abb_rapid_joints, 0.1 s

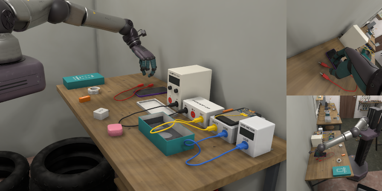R joints -29 88 -64 39 30 73 94, 725 21 70, 3 0 -100, 1 -100 0, 21, tips 15 29 124, 24 64 125, 6 65 125, -10 40 66, -21 39 60. Torso joints 791. Base. Camera -229 -730 408, 73 59 -35, 63 -78 0
MoveAbsJ [-29.5,88.4,-64.3,39.2,30.1,72.8,94.4], vmax, fine, tool0;
g_MoveTo 21.0;
Set_thumb [14.7,28.7,124.1];
Set_index [23.8,64.4,125.1];
Set_middle [5.9,65.0,125.5];
Set_ring [-9.7,40.2,65.7];
Set_little [-21.4,38.8,59.6];
Set_torso [791.3];
Set_base [0.0,0.0,0.0];

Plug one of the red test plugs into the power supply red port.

MoveAbsJ [-29.1,88.7,-64.2,38.7,30.1,72.6,94.4], vmax, fine, tool0;
g_MoveTo 20.8;
Set_thumb [14.7,28.5,124.1];
Set_index [23.8,64.9,125.1];
Set_middle [5.8,65.0,125.5];
Set_ring [-9.7,40.5,65.6];
Set_little [-21.2,38.8,59.7];
Set_base [-0.1,0.0,0.0];
